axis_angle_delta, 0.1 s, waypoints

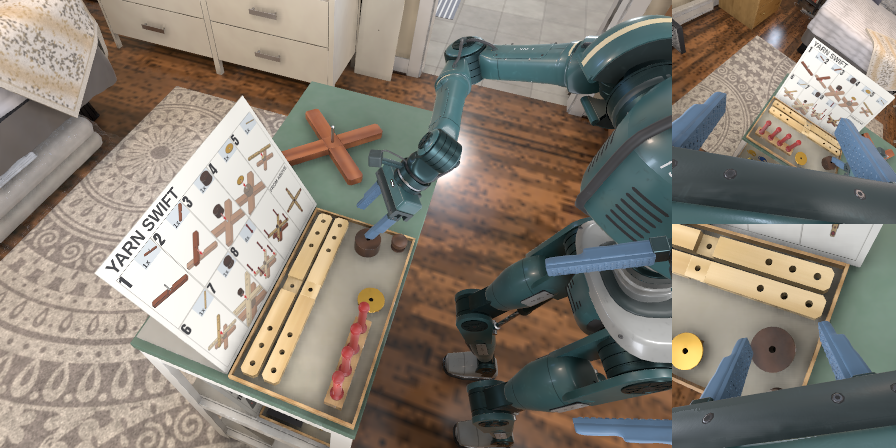R 467 -105 81, 54 12 -83, 23 -97 1, 67. L 335 298 463, 86 -9 -50, 1 -98 20, 110. Base. Camera 523 433 777, 1 -60 -80, -100 -5 2

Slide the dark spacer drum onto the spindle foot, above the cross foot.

right position: -0.6 1.8 0.3; rotation: 0.12 0.03 0.99 5.8
left position: 0.0 0.0 0.0
base: 0.0 0.0 0.0
